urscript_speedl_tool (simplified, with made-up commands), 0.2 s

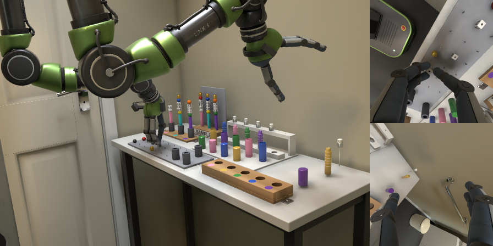R 267 116 927, 78 58 26, 61 -79 -5, 126, tips 0 -75 146, 12 74 147, -12 74 147. L -122 363 1279, 0 100 0, 47 0 89, 4, tips 0 12 146, 12 -10 147, -12 -10 147. Base. Camera 416, -2 24 97, 100 7 0

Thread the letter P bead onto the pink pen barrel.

right: speedl(in_tool([0.000, 0.000, 0.000, 0.00, 0.00, 0.00]), a=5)
right: rq_move(0)
right: set_thumb([0.000, 0.000, 0.000])
right: set_index([0.000, 0.000, 0.000])
right: set_middle([0.000, 0.000, 0.000])
left: speedl(in_tool([0.028, 0.079, -0.221, 0.04, 0.00, -0.22]), a=5)
left: rq_move(255)
left: set_thumb([0.000, 0.000, 0.000])
left: set_index([0.000, 0.000, 0.000])
left: set_middle([0.000, 0.000, 0.000])
set_base([0.000, 0.000, 0.00])
